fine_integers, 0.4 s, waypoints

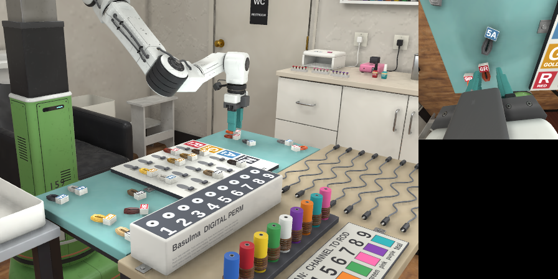R 615 336 51, 0 -1 -100, 15 -99 0, 36. Base. Camera 1502 -888 494, -60 73 -31, 77 64 2
61492,33639,5108,31271,2424,-52,3621,0,0,0

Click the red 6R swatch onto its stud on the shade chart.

61747,34728,3518,31334,2528,20,3621,-14,-3,0
